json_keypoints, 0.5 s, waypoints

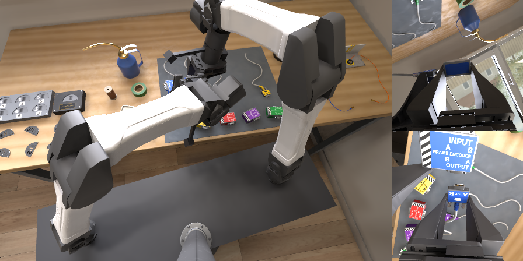R 410 -115 167, 2 20 -98, 99 11 5, 31. L 358 -55 175, 90 25 -36, -10 92 38, 40. Camera 11 -17 681, 39 -11 -91, -28 -96 0
{"right": {"points": [406.8, -139.2, 284.9, 384.6, -117.4, 166.2, 434.9, -112.0, 168.6]}, "left": {"points": [250.8, -84.8, 218.9, 355.3, -27.3, 186.4, 361.5, -82.2, 164.0]}}

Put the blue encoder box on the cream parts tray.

{"right": {"points": [401.1, -130.9, 277.9, 380.8, -107.2, 160.3, 421.3, -103.8, 160.9]}, "left": {"points": [250.7, -84.7, 218.6, 355.8, -32.0, 184.0, 360.7, -77.9, 165.2]}}
